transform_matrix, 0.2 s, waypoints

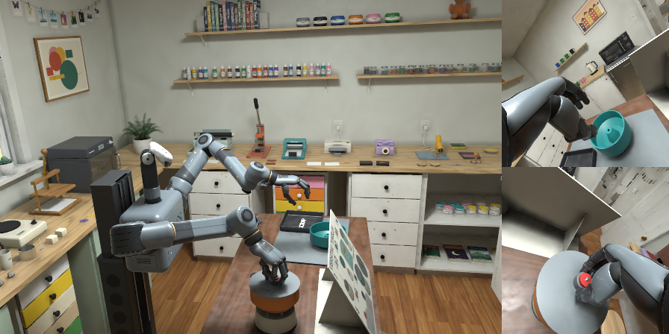R 550 -291 169, 0 1 -100, 90 -44 -1, 26, tips 16 24 123, 25 68 125, 6 66 124, -13 40 62. L 617 187 248, 45 8 -89, -87 -18 -46, 44, tips 17 -17 123, 26 -77 124, 6 -77 125, -15 -78 121. Base. Camera 688 -1488 943, -15 94 -31, 99 15 -5
right matrix: 0.439 0.898 0.001 0.550 0.898 -0.439 0.014 -0.291 0.013 -0.006 -1.000 0.169; gripper: 0.026; thumb: 0.016 0.024 0.123; index: 0.025 0.068 0.125; middle: 0.006 0.066 0.124; ring: -0.013 0.040 0.062
left matrix: 0.198 -0.872 0.448 0.617 -0.980 -0.179 0.085 0.187 0.006 -0.456 -0.890 0.248; gripper: 0.044; thumb: 0.017 -0.017 0.123; index: 0.026 -0.077 0.124; middle: 0.006 -0.077 0.125; ring: -0.015 -0.078 0.121
base: 0.000 0.000 0.000

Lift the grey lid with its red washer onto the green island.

right matrix: 0.440 0.898 -0.002 0.551 0.898 -0.440 0.013 -0.292 0.011 -0.007 -1.000 0.184; gripper: 0.011; thumb: 0.019 0.046 0.117; index: 0.024 0.055 0.121; middle: 0.006 0.057 0.121; ring: -0.013 0.040 0.059
left matrix: 0.198 -0.872 0.447 0.617 -0.980 -0.179 0.085 0.187 0.006 -0.455 -0.890 0.248; thumb: 0.017 -0.017 0.124; middle: 0.006 -0.078 0.124; ring: -0.016 -0.078 0.121
